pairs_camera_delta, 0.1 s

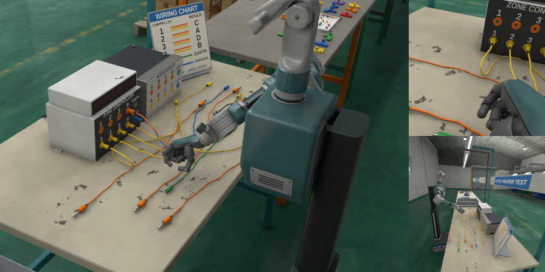R -97 110 1785, -32 94 12, -84 -34 43, 12, tips 18 27 106, 17 67 108, 6 43 74, -10 40 66, -21 39 59. Base. Camera 1948, 7 -85 -53

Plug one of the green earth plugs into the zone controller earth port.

position x=+3 y=+20 z=+1 rotation rx=-0.2 ry=-2.8 rz=-2.2 grip=-1 thumb thumb_x=+0 thumb_y=+0 thumb_z=+0 index index_x=+0 index_y=+0 index_z=+0 middle middle_x=+0 middle_y=+0 middle_z=+0 ring ring_x=+0 ring_y=+0 ring_z=+0 little little_x=+0 little_y=+0 little_z=+0 | base forward=+0 left=+0 turn_left=+0.0
